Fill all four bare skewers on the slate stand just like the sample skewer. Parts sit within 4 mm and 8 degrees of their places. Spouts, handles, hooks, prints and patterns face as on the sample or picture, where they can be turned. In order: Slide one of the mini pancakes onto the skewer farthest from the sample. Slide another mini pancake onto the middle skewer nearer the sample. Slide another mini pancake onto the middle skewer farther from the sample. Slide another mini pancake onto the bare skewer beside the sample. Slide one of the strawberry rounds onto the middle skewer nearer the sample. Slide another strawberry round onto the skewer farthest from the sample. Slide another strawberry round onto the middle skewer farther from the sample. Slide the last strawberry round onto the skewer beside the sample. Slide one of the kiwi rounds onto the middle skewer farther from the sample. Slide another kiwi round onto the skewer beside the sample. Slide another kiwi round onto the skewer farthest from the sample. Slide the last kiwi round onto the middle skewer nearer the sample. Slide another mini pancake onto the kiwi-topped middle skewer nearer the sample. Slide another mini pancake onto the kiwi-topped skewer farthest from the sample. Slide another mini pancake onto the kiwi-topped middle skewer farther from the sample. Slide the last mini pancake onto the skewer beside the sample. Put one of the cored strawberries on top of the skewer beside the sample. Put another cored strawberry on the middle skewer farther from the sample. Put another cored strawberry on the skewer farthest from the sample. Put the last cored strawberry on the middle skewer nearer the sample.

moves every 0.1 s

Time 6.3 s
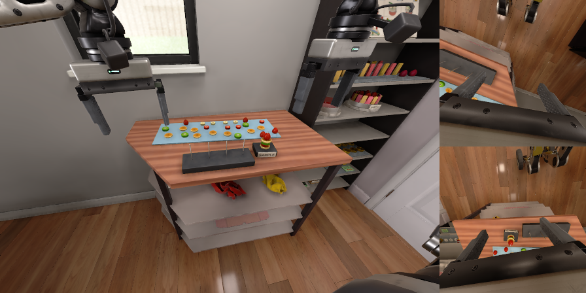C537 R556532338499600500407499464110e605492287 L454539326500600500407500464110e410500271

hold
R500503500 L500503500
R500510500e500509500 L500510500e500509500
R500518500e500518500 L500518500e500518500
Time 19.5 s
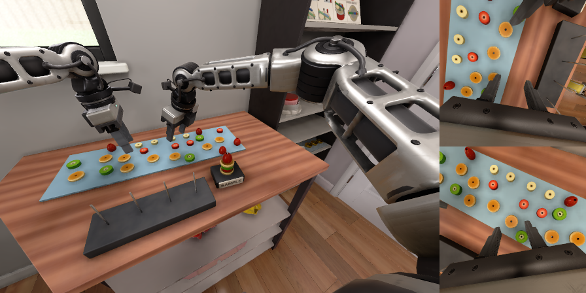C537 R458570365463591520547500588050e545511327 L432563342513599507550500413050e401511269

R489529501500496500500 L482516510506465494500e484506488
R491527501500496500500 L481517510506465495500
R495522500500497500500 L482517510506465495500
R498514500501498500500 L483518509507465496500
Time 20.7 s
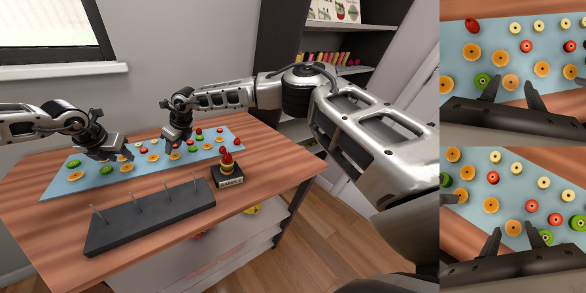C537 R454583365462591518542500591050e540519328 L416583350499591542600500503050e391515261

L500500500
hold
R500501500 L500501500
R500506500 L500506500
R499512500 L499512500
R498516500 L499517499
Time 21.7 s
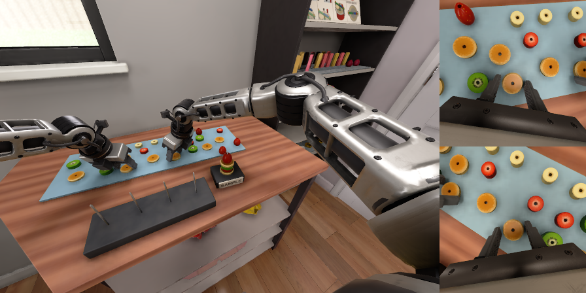C537 R453592365462591518542500591050e539523328 L415592349500590543600500502050e391518262

hold
R500500500
R500500500500500500490 L501500500500500500490
hold
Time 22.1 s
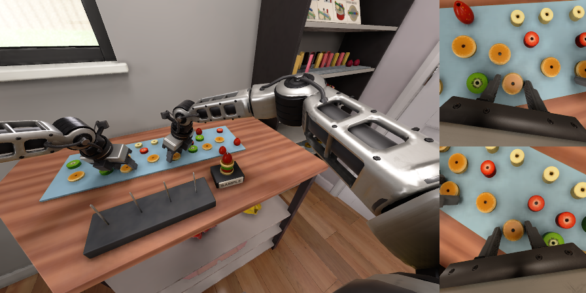C537 R453592365462591518542500591043e538523328 L416592350500590543600500502044e391519262

L500500500
hold
R500498499 L500498499
R501489498 L500489498
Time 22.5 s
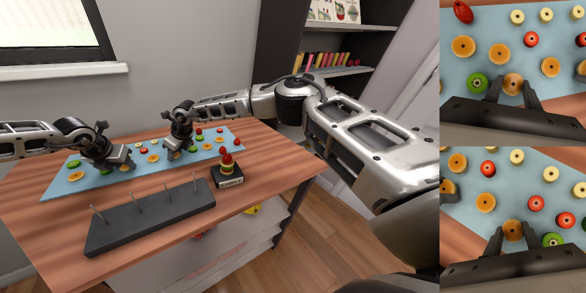C537 R453592365462591518542500591041e539523328 L416592349500590543600500502040e391519262

R501488498500501500500 L500488498
L500494499
hold
hold
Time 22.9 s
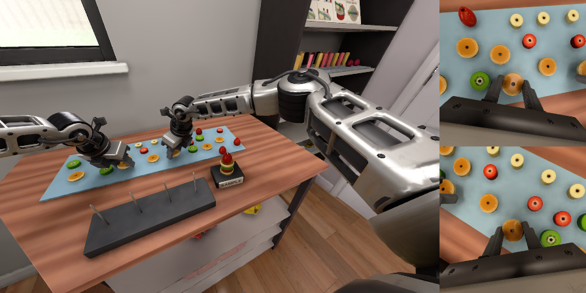C537 R453589365462591518543500590041e539521328 L416589349500590543600500502040e391517261

R500498499 L500498499
R501491496 L501491496
R502482491500502500500 L503482491
R504474480500504500500 L507474479500502500500
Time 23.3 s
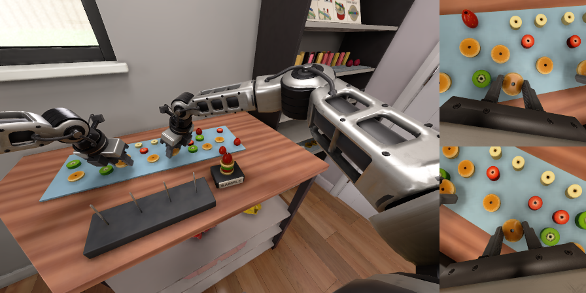C537 R454585363462591519544500590041e541519328 L416585347500590543600500502040e390515259

R507471468500507500500 L510472468500503500500
R509473460500508500500 L513473461500503500500
R509477457500508500500 L514476457500503500500
R510479456500508500500 L514479456499504500500e489487469
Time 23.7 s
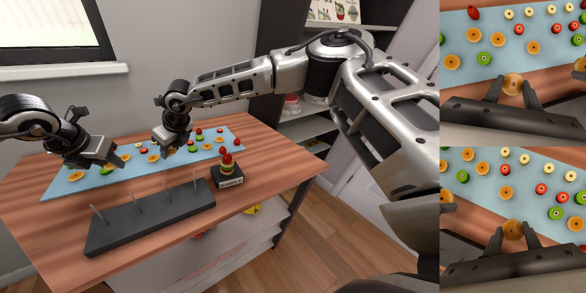C537 R457573347464590523553500585041e546506325 L422573331501590543600500497040e384508247

R509479455500509500500 L514480455499504500500e491488469
R509480455499509500500 L515481455499503500500
R509482455499508500500e500473485 L515482455499503500500
R510486456500508499500 L514485456499503500500
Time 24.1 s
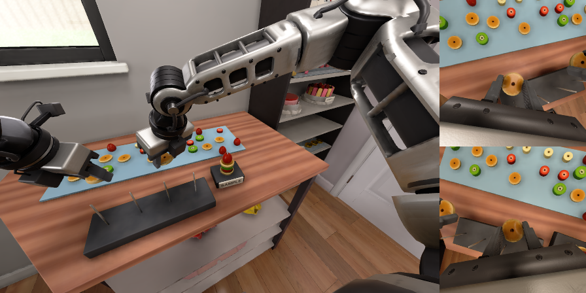C537 R461565329467590527562500578041e549494319 L427566314503590543600500493040e381505233

R509491458500508499500 L513491458499503500500
R506500470499506500500 L510501470499503499500
R503507484499503500500 L506507484
R501507494 L502507494
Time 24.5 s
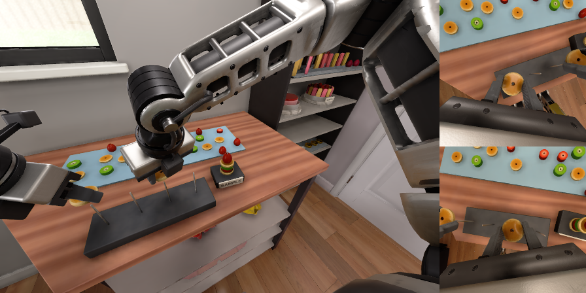C537 R465564314470591530570499571041e546488315 L432564299505590542599500488040e378506225

R500503498500501500500
hold
hold
R499503500 L501503500
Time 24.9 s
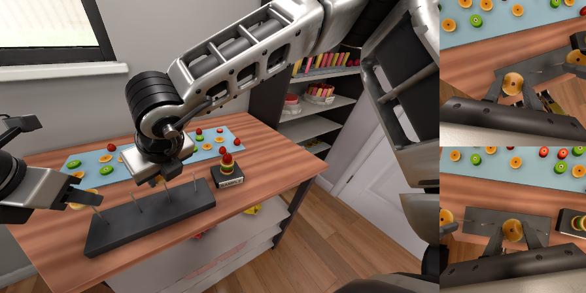C537 R465565313470591530571499571041e546488315 L433564298505591542599499488040e378507225

R499506500 L501506499
R499507500 L500508500
R500507500 L500508500
R500506500 L500507500
